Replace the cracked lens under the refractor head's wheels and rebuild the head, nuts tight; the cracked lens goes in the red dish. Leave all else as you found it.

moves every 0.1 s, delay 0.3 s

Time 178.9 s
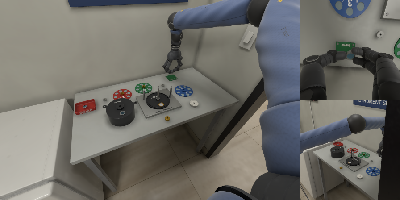C543 R539623461500600501408501461013t500480658i515512659m485519660e598511369 E487543

R484478454e514489489
R484478454e510481486
R484478454e506476485
R484478453e507480486
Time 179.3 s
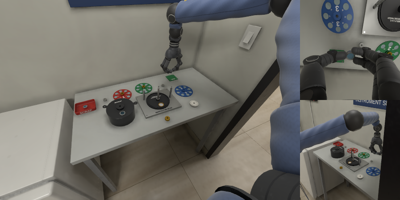C543 R533613442500600501408501461013t500480658i515512659m485519660e606504363 E487543

R484480452e509488489
R484482452e509492490
R483486452e504484488
R483491451e500479487
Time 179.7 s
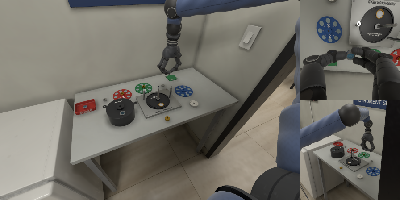C543 R526604423500600501408501461013t500480658i515512659m485519660e611495356 E487543

R482497451e501488492
R483508452e503500498
R486523460e502510505
R489536470e500518512
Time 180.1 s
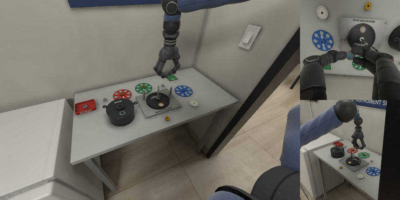C543 R519599402501600501408501461013t500480658i515512659m485519660e612487350 E487543

R493546482e499523516
R497549491e499529518
R499546495e503536519
R499539498e503533516
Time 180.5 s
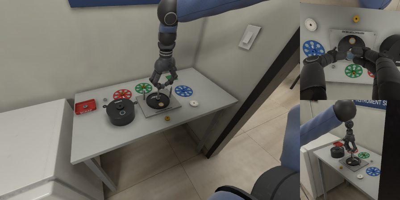C543 R514611387501600501408501461013t500480658i515512659m485519660e610492355 E487543

R499530499e501523511
R499522498e501515507
R500511498
R500504499t500505498i500499499m500492496
